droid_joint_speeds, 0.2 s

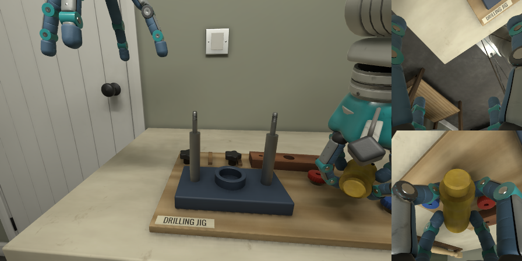R joints 112 58 -115 132 -97 68 -83, 374 -242 79, 20 -23 -95, 98 -6 21, 40, tips 0 -24 121, 24 0 121, 0 29 123, -29 0 123. L joints 98 42 -62 95 -75 103 -14, 432 101 250, 0 0 -100, 0 -100 0, 126, tips 0 73 123, 73 0 123, 0 -73 123, -73 0 123. Torso joints 436. Base. Camera 170 -5 214, 95 -5 -30, -5 -100 0

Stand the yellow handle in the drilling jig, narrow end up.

[0.01, -0.21, 0.12, -0.02, 0.07, 0.07, 0.46, 0.80, 0.000, 0.000, 0.000, 0.000, 0.000, 0.000, 0.000, 0.000, 0.000, 0.000, 0.000, 0.000, 0.00, 0.01, 0.00, 0.00, 0.00, 0.00, 0.00, 0.00, 0.000, 0.000, 0.000, 0.000, 0.000, 0.000, 0.000, 0.000, 0.000, 0.000, 0.000, 0.000, 0.000, 0.000, 0.000, 0.00]
